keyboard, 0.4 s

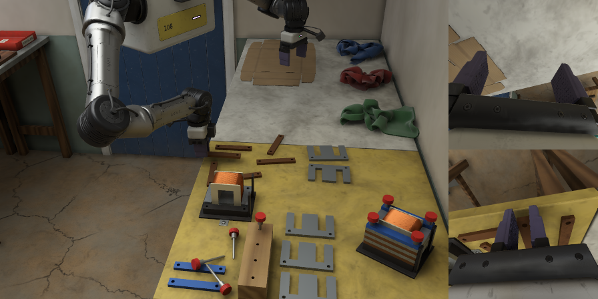R -102 761 1190, 4 100 -1, 17 0 99, 19. L 226 614 1570, 0 100 0, -67 0 -74, 94. Base. Camera 793, -2 54 84, 100 4 0

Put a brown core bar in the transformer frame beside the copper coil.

R> d1 r56 s38 x19
